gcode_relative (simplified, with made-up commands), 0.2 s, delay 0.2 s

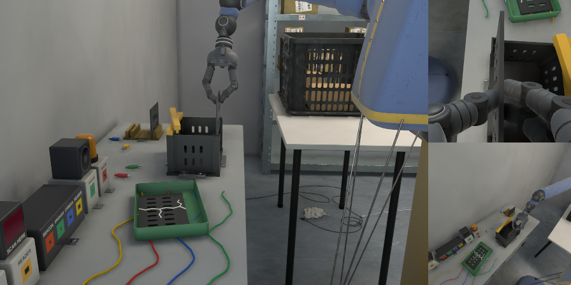R 619 -66 233, 3 45 -89, 100 6 6, 0, tips 0 -11 175, 15 10 177, -15 11 177. Base. Camera 410 1340 516, 15 -94 -30, -99 -16 0

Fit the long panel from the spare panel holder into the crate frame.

G91 G1 X0.2 Y-0.2 Z-20.1
